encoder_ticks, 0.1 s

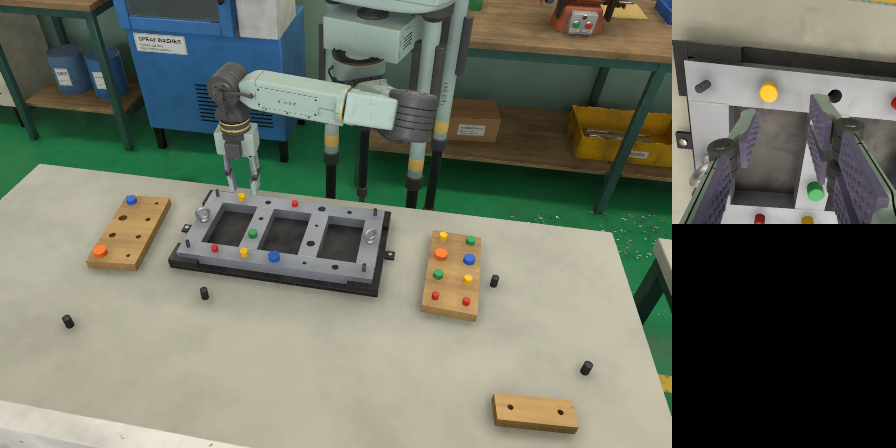R joints -48 108 75 123 67 93 79, 584 -112 93, 0 1 -100, -39 92 1, 39. Torso joints 572. Base. Camera 1337 519 806, -67 -35 -66, -47 88 1
1500,3274,2897,3449,2806,3105,2948,39,572,0,0,2048

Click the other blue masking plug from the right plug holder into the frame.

1612,3288,2935,3369,2820,3094,2922,39,572,0,0,2048
